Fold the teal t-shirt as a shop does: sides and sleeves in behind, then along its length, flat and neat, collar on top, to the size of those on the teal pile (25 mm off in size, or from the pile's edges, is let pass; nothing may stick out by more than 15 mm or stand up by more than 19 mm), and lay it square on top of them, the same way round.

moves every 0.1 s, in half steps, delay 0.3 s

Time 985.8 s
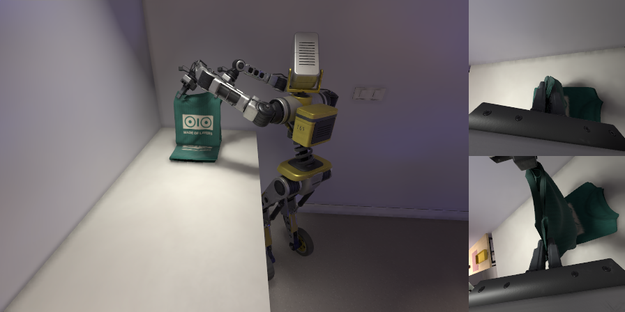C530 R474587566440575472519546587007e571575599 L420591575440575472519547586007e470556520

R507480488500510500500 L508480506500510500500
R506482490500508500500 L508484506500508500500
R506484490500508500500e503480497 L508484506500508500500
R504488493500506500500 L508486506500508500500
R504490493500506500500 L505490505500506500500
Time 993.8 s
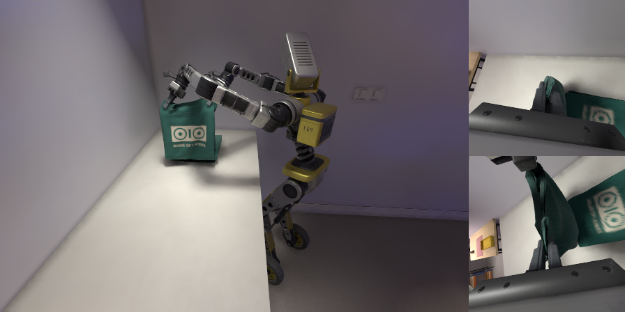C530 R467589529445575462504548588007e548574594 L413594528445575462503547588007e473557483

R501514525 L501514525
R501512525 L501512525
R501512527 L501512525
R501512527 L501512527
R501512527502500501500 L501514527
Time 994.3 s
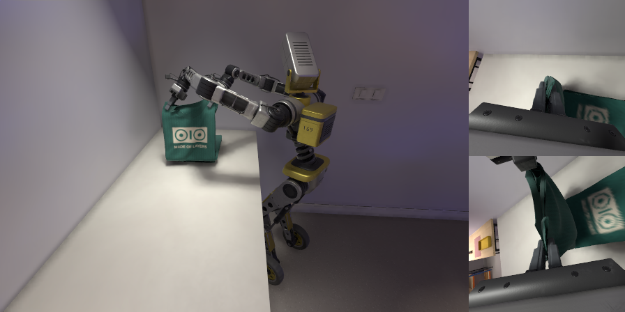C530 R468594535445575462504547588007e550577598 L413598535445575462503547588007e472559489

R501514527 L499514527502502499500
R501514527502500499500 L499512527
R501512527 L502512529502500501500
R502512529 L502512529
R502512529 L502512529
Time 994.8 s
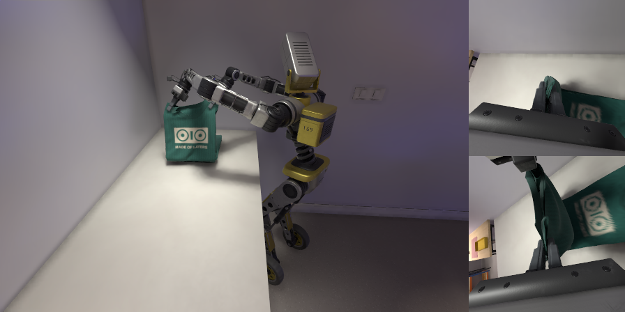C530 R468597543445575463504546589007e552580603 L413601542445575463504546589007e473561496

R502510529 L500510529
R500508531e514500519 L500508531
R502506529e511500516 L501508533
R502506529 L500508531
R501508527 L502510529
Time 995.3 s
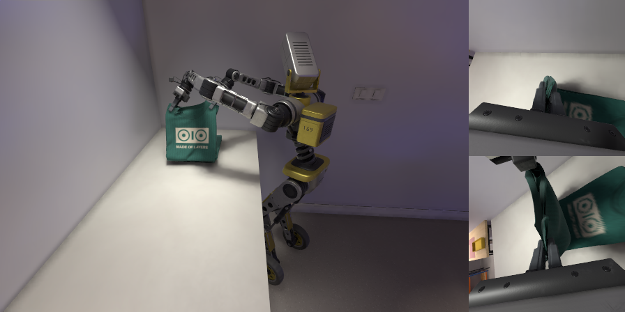C530 R468600550445575463504546589007e555582608 L414604550445575464504546589007e474563504

R501510525 L501510525
R502514522 L500510523
R501516518 L501514518
R500518516 L500518516
R500522516498500501500 L500522515498500501500
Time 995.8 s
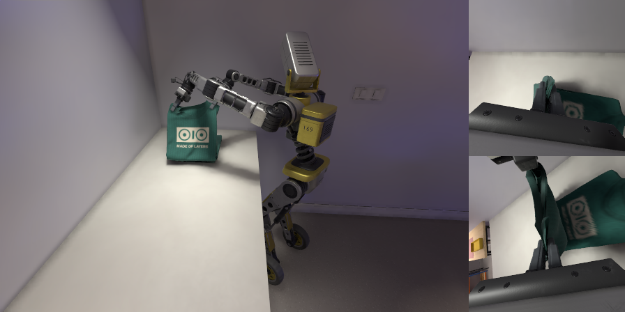C530 R469603557445575463504546589007e558585611 L414607558445575464504546589007e476566512

R502524514 L500524515496502501500
R502524514496500501500 L499522513
R501524512 L501520510496500501500
R499522513498500501500 L501520510
R499518513498500501500 L499518513496500501500
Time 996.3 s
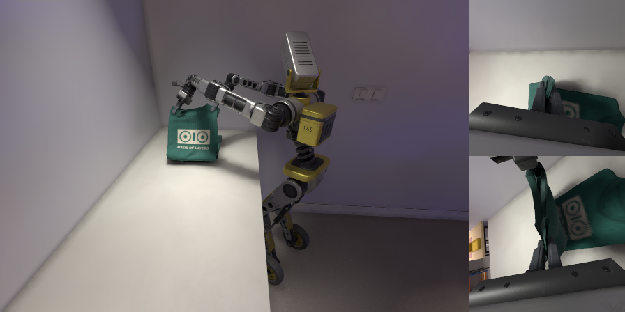C530 R469609561445575462504547588007e560589614 L414612561445575463504547588007e478570517

R499516513496500501500 L499516513
R501514512 L501514512499500502500
R501514512498500501500 L501514510499500502500
R501512510498500501500 L500512508496500501500
R501510510496500501500 L501510510
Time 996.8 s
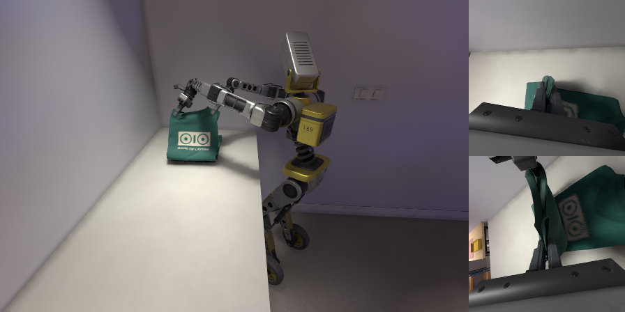C530 R469614564445573461504550587007e562593615 L414617564444573461504549587007e480574522

R501508510 L500508508
R500508508 L500508508498500501500
R500508506498500501500 L500506506
hold
hold
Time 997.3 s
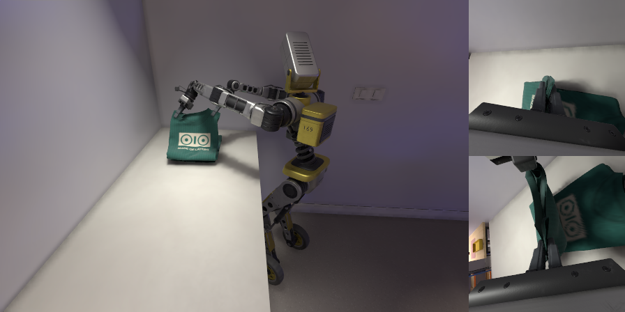C530 R469617567444572459504551586007e563596617 L414620567444572459504551586007e483577527

hold
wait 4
R499500498 L499500498
L497500497 B500500497
R499500496 L496500493 B500500494
R498500494 L498500492 B500500492
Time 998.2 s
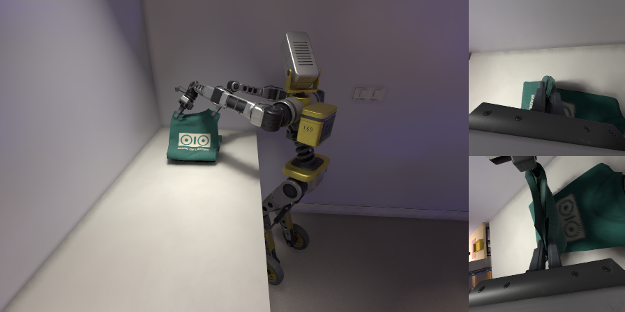C530 R469617567444572459504552585007e564596617 L414620567444572459504551586007e483578528

R497500490501498502500 L496500487498498501500 B500500490
R494498487501496502500 L495500481498496501500 B500500487
R494500485500496500500 L493500475500494500500 B500500485
R491498482500496500500 L492500471e482484474 B500500483
R489498476500494500500 L488500466500494500500e486482473 B500500481
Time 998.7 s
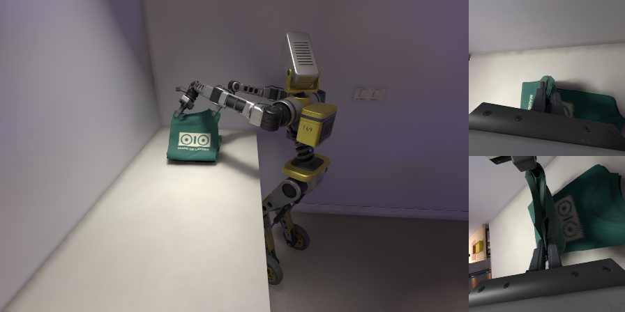C530 R470617569443572460505551586007e566597616 L415620569443572460505552585007e482577529

R489498474500492500500 L487500462500494500500e482486472 B500500479
R488500472498492501500 L488500458500492500500 B500500478
R487500468498492501500 L485498452500492500500 B500500477
R484500465500492500500 L483500449500492500500 B500500477
R483500463500492500500e478486479 L483500447500490500500 B500500477
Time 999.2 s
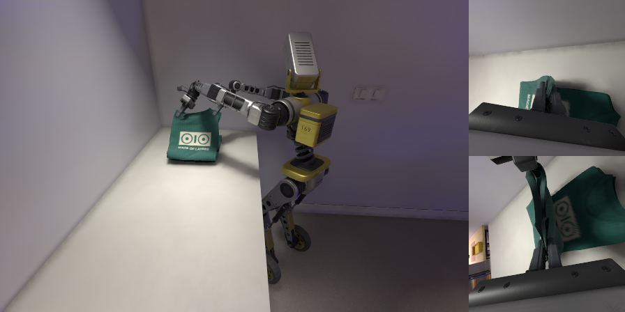C530 R471617571442572461506552585007e569596614 L416620573443572461507552585007e477574529

R483500463500492500500e477492477 L482500445498490501500 B500500477
R483498463500492500500e476496475 L483500447498492501500 B500500477
R483500463500490500500 L483500447500492500500 B500500478
R484500465500490500500 L483498447500490500500 B500500479
R484500465500492500500 L483500449500490500500 B500500480
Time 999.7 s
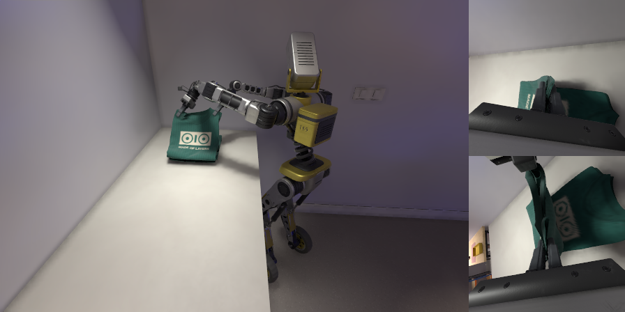C530 R471617572442572461507552585007e571595609 L416621573442572461507552585007e472571527

R484498467501492502500 L485500452500492500500 B500500482
R485498469501492502500 L485498454500492500500 B500500484
R487498470498494501500 L486500456498492501500 B500500486
R489500474498494501500 L487500462498494501500 B500500488
R490500478500494500500 L488500466500494500500 B500500491
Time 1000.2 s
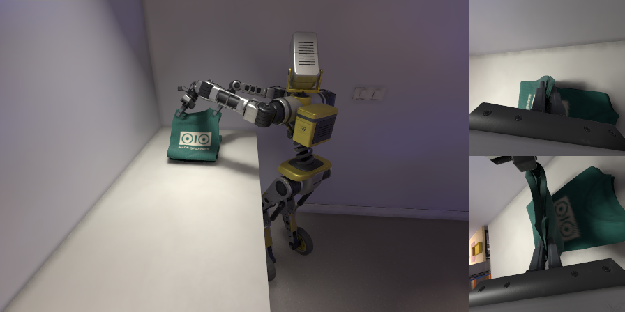C530 R470617571443572461506551586007e571594604 L416620572443572461506551586007e468570525

R490500480500494500500 L490500472 B500500494
R493500483 L493500477500496500500 B500500496
R495500489500498500500 L495500483
R496500493500498500500 L496500487
R498498492 L497500488498498501500
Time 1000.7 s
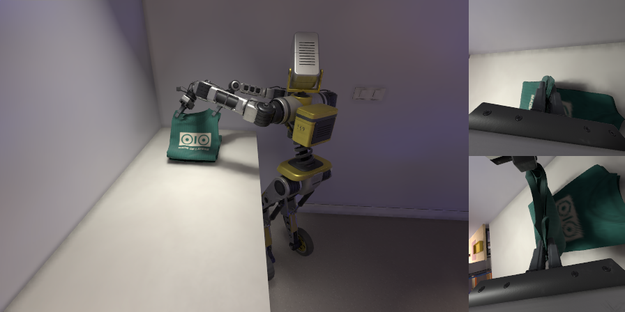C530 R469617569443572460505552585007e570594600 L415620569443572460505551586007e466570522

L498500492
R499500498
hold
R500500500
hold
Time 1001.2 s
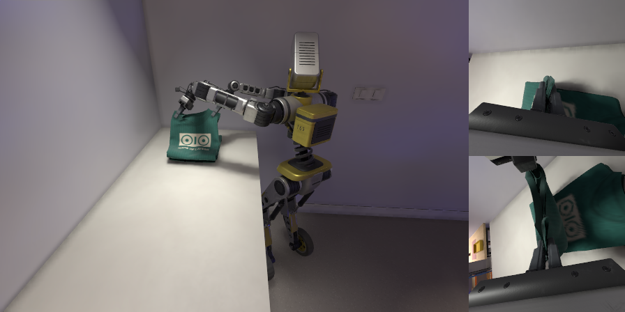C530 R469617567444572459504552585007e570594599 L414620567444572459504552585007e465570521

hold
R501504504 L501502504
R500506508 L500506506
R499508513 L501510510
R499510513 L499510511
R502514514 L499510513501500502500
R502514516 L500512515
R502516520 L500516516
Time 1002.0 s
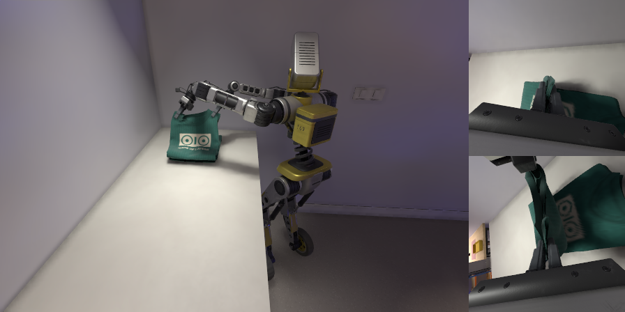C530 R469619569444572459504552585007e570595599 L414622568444572459504552585007e465571523

R500516521501500502500 L500516516
R500518521 L501516518
R502520522 L501518518
R502520522 L500520521
R500520523 L500520521501502502500
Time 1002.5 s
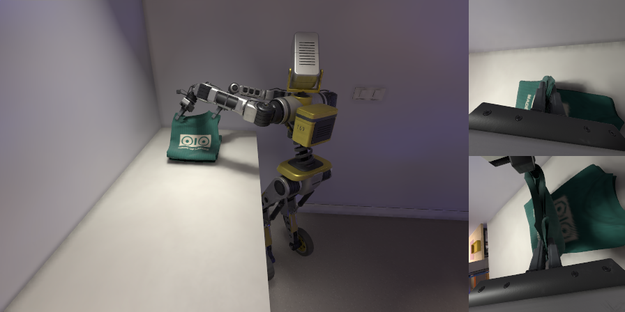C530 R469623574443572459504552586007e571597600 L414626573443572459504552585007e467573528

R500522523 L500520521
R501522525 L502520520
R501522525 L502522522
R500522523501500502500 L502522522
R502522520 L500522521
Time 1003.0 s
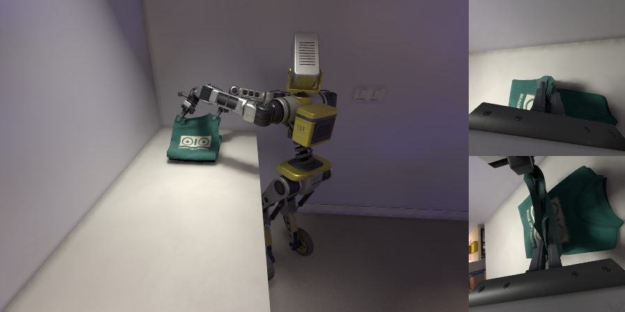C530 R469629581443571459504552585007e572600600 L415632578443571460504552585007e469578534

R502522522 L500522516
R502522520 L500520516501500502500
R501522518500502500500 L500520516
R500520516 L500518516
R500520516 L500518515501502502500
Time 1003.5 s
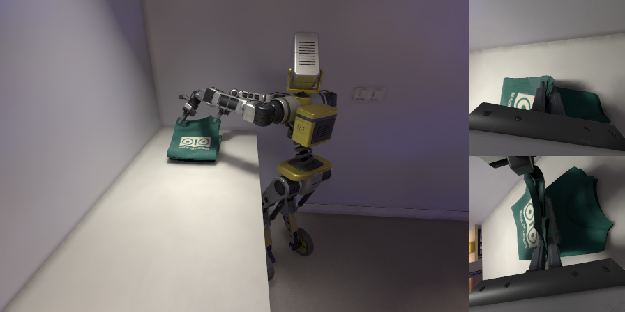C530 R469636586443571459503552586007e572603600 L415637584442571460504552586007e473583541

R501518512502500501500 L499516513
R501516512 L501516512
R501514512 L501512510502500499500
R501514510 L500512508
R500512508 L500510506
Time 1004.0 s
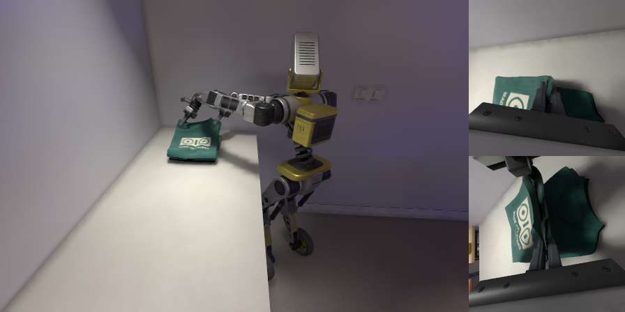C530 R470641590442571461504550586007e573605600 L415642587442571460504551586007e477588545

R500508506 L500508506501500502500
hold
hold
R500500500 L500500500
hold
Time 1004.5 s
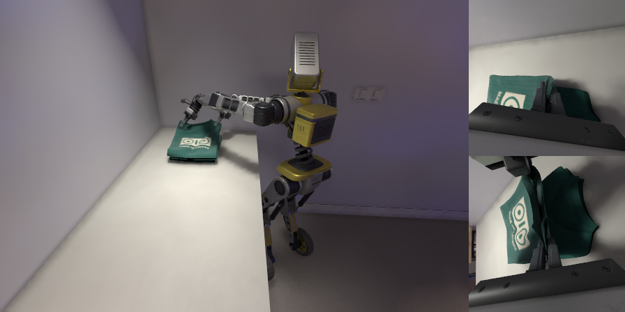C530 R470643592442571461504551586007e572606599 L415645589442571461504550586007e479590547

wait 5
R501502502502500501500 L500502500
R501504502 L501504502
R501506504 L501506504
R501506504 L500506506
R501508504499502502500 L500506506501502502500
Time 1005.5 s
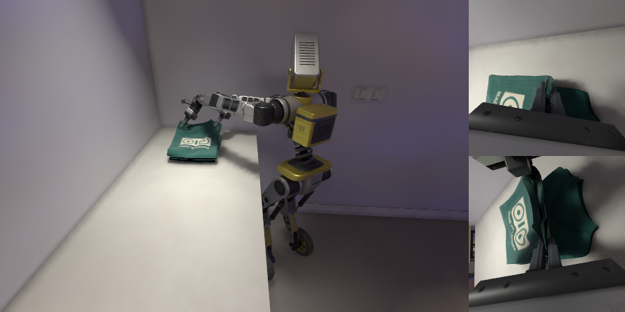C530 R470644592441571462504550587007e572606599 L415645589441571461504550586007e479590548

R501508504 L502508506
R502506506 L501506504
R501504504500500500515 L501504504500500500515
L501502502
hold
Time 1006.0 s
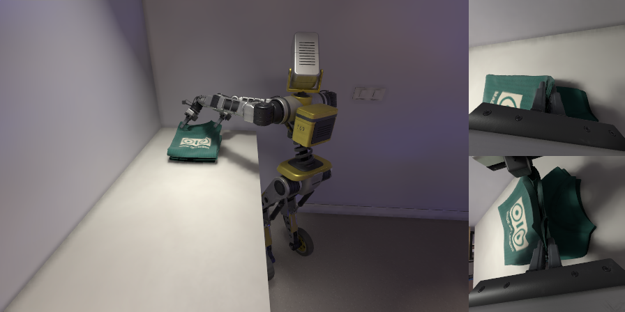C530 R470646593440571462504550586007e573607599 L415647591441571462504550586007e481592549

hold
hold
hold
hold
hold
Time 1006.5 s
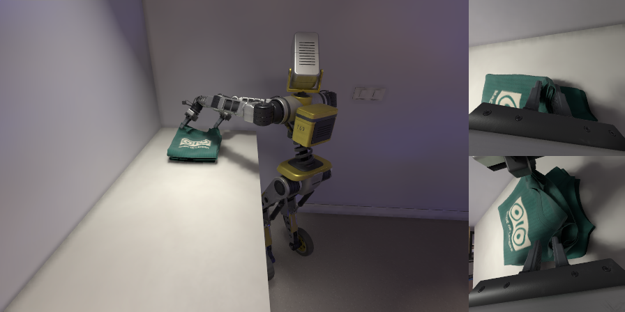C530 R470646594440571462504550586022e573608599 L415647591441571462504550586022e481593550

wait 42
R500500500500500500528 L500500500500500500527
hold
hold
hold
R500500500500500500527 L500500500500500500528
hold
hold
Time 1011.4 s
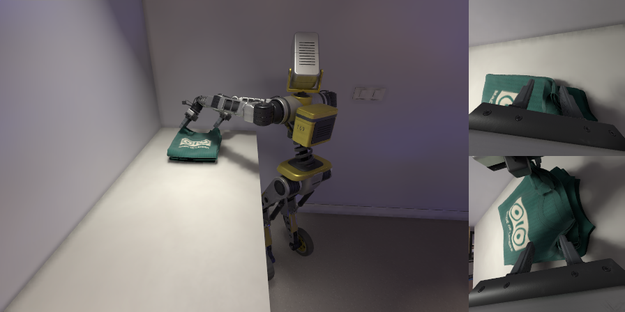C530 R470646594440571462504550586050e573608599 L415647591441571462504550586049e481593550

hold
R500500500500500500522 L500500500500500500522
hold
hold
hold
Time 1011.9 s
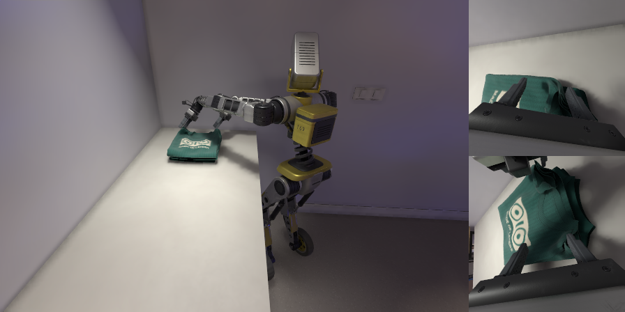C530 R470646594440571462504550586099e573608599 L415647591441571462504550586100e481593550

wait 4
R502498501501500502511 L503496503501500502511
R507492504 L506492507
R510488507 L508486508
R513484509 L513484509
R516482512502500499500e517490522 L516482512
R518480514 L518480514502500499500
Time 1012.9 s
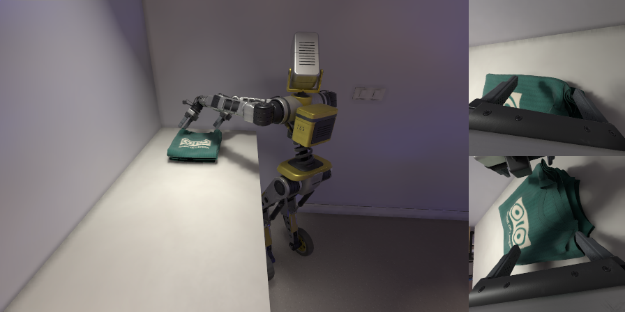C530 R471645594440570462504550587110e575608601 L417645592440570462504550587110e481592550

R519478515504500499500 L519478515504500499500
R521476515506500498500 L519476515504500499500
R521474515508498498500 L521476517508500498500
R521474517510498497500 L523474516510498497500
R521474515512498497500 L522474512512498497500e490468488
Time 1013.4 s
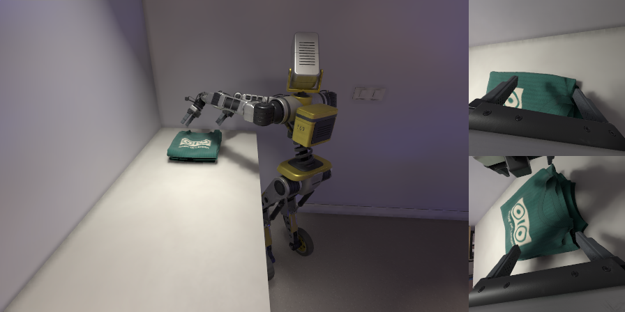C530 R475640598440571464504548588110e580605607 L421641595440571463504548587110e481588550

R522476511513498494500 L522474511513498496500e487464485
R524474510515498494500 L521474509515498494500
R523474506515498494500 L523474506517498493500
R521474507515498494500 L520476505515498494500
R519478503515498494500 L518478503515498494500
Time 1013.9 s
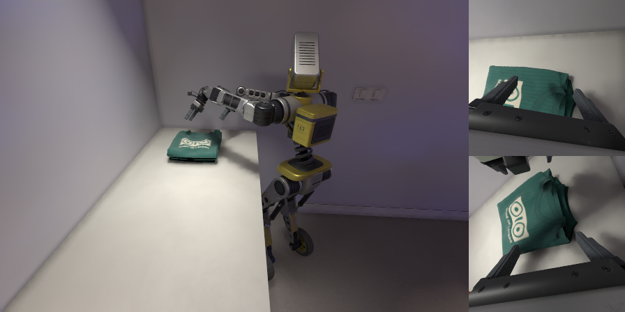C530 R481633601443577471504538592110e584600612 L427634599443576470504539592110e478580547

R515482502513498494500 L516482504512498492500
R511486503509498495500 L513486503509498495500
R506492500505500496500 L506492500505498496500
R502498501
L500500500
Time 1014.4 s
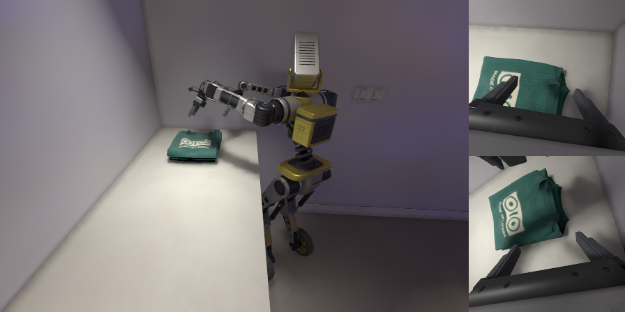C530 R486627602448583480504525597110e586595614 L432628600448583480504526596110e475574541

hold
hold
R501498498 L503496495
R505498495499498498493 L504488491502500499493
R506498492499498496500 L504482484504500499500
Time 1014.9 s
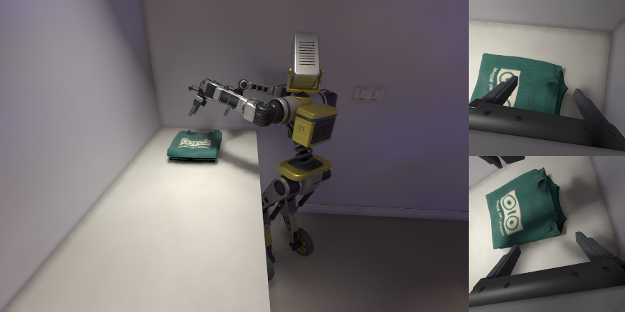C530 R487626603449584482505524597110e586594614 L432627600449584481504525597110e474574540

R506496490498498494493 L505478482504500499500
R507496490498498494500 L509474479503500497500
R509496489498498494493 L510472476505500496500
R509496489498498492500 L509468474505500496493
R511496487497498490493 L509466473505500496500
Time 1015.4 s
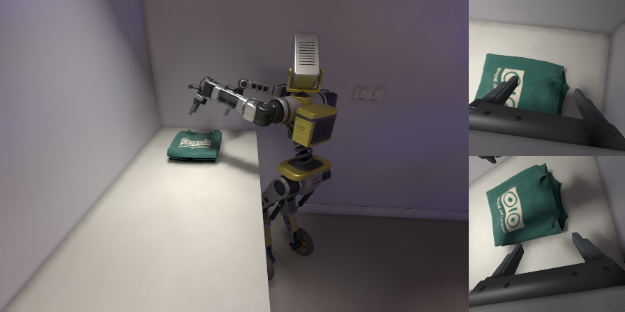C530 R488625601452585480504525597097e585593614 L434622596450585483505522597103e471571534

R511496487498498492500 L510464470505498496493
R511494487498498492493 L512462468505498496500
R512494484497496490500 L514462467505500495493
R512494484497496490493 L514462467507500494500e492478457
R513494486495498491500 L512462470507500496493
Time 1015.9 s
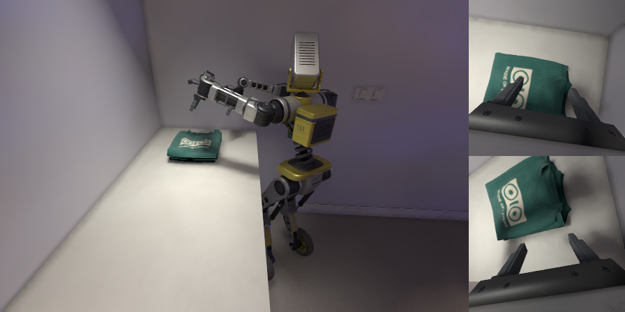C530 R491624597460589477504527596076e584592613 L437612588453587488505516599082e467566523

R513494486495498491493 L512462470505500496500
R511496487498498492500e498486499 L510464470505500496493
R509496487498496492493 L510466470505498496500
R511494489498498492500 L511468472505498496493
R509496489498498492493 L510470476503500497500
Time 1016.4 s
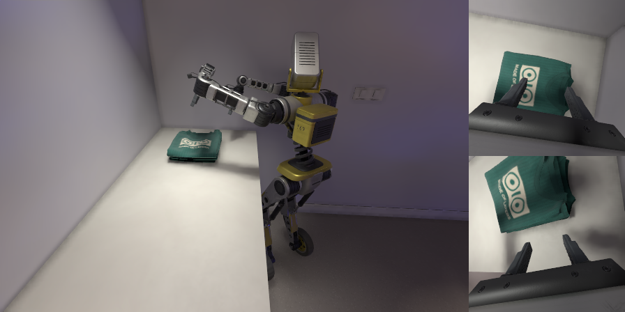C530 R494623593467591474504529596062e583589612 L440603580455589493505510599068e465562512

R507496490498498494500 L509474479503500497493
R507498490498498494493 L507476481503500497500
R507498494 L506480484501500498493
R505498496499498496500 L503484489501500498500
L502492493502500499493
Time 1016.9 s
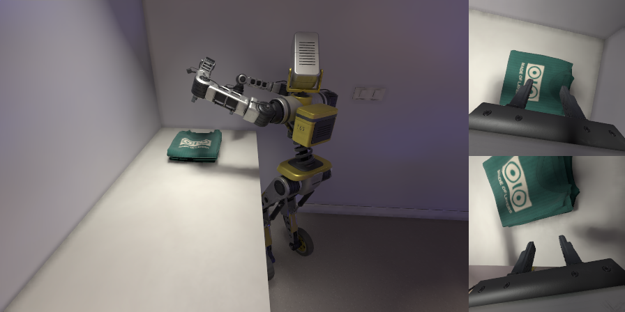C530 R497622590473592471504531595041e582588611 L443594573458591497505506600047e464561505

R499500498
L500500500
hold
hold
hold
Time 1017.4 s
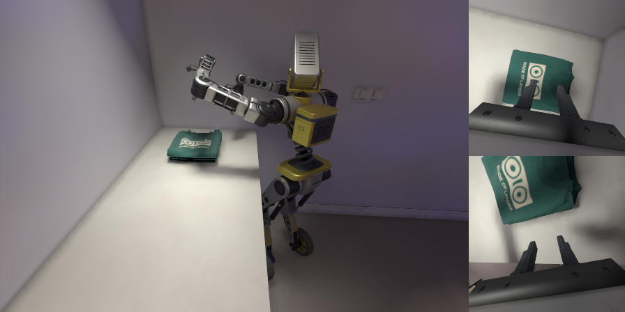C530 R497621590475592471503531595041e581587611 L443593572459591498505505600040e464560503

R498502501500502500493 L499506502499498498493
R496506499501502502500 L498510507
R494512500501502502493 L496514509499500498493
R492514500501500504500 L495518512499500498500
R489514499501500504493 L493520512499500498493
R489514497503502503500 L494522514499500498500
R489514499503502503493 L496520514499498498493
